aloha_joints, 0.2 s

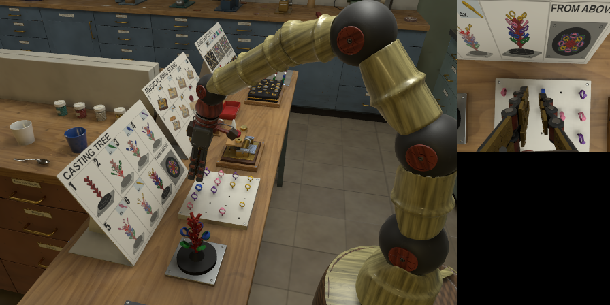R joints 27 8 26 92 8 46 -36, 576 -240 948, 19 2 -98, 7 -100 -1, 16. Torso joints 108. Base. Camera 281 589 1594, 19 -81 -55, -97 -23 0
[0.465, 0.132, 0.448, 1.602, 0.148, 0.802, -0.624, 0.12, 0.108, 0.000, 0.000, 0.000]

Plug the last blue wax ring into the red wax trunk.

[0.503, 0.138, 0.490, 1.625, 0.193, 0.683, -0.635, 0.12, 0.108, 0.000, 0.000, 0.000]
